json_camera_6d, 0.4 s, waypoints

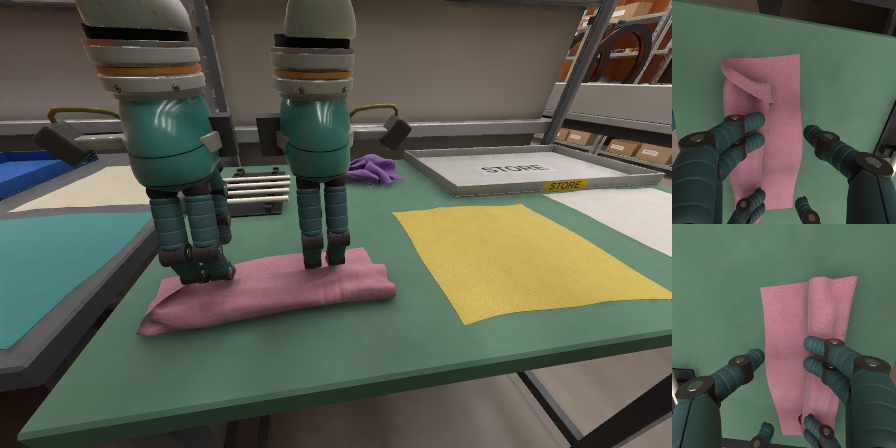R -21 16 275, -2 80 60, 20 59 -78, 38, tips 0 -28 145, 12 27 147, -12 27 147. L -125 27 255, -2 80 59, -21 -58 78, 38, tips 0 28 145, 12 -27 147, -12 -27 147. Base. Head -9 31. Camera 201, 0 -85 -52
{"right": {"position": [-0.021, 0.016, 0.275], "rotation": [0.979, -0.104, 0.176, 0.203, 0.591, -0.780], "gripper": 0.038, "thumb": [0.000, -0.028, 0.145], "index": [0.012, 0.027, 0.147], "middle": [-0.012, 0.027, 0.147]}, "left": {"position": [-0.125, 0.027, 0.255], "rotation": [-0.978, 0.105, -0.180, -0.207, -0.585, 0.784], "gripper": 0.038, "thumb": [0.000, 0.028, 0.145], "index": [0.012, -0.027, 0.147], "middle": [-0.012, -0.027, 0.147]}, "base": [0.000, 0.000, 0.000], "head": [-0.149, 0.549]}

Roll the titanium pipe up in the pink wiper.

{"right": {"position": [-0.021, 0.014, 0.271], "rotation": [0.979, -0.104, 0.176, 0.203, 0.591, -0.780], "gripper": 0.046, "thumb": [0.000, -0.034, 0.145], "index": [0.012, 0.033, 0.147], "middle": [-0.012, 0.033, 0.147]}, "left": {"position": [-0.125, 0.025, 0.250], "rotation": [-0.978, 0.105, -0.180, -0.207, -0.585, 0.784], "gripper": 0.045, "thumb": [0.000, 0.034, 0.145], "index": [0.012, -0.033, 0.147], "middle": [-0.012, -0.033, 0.147]}, "base": [0.000, 0.000, 0.000], "head": [-0.148, 0.540]}
